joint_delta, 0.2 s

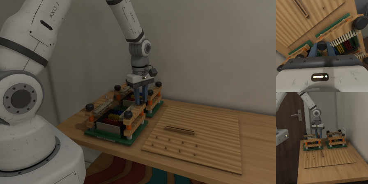R joints -6 32 115 0 33 105, 537 49 129, 0 0 -100, -99 15 0, 30. Torso joints 535. Camera -41 -498 491, 66 65 -38, 69 -72 -2

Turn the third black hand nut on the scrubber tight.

R499498506501490775471
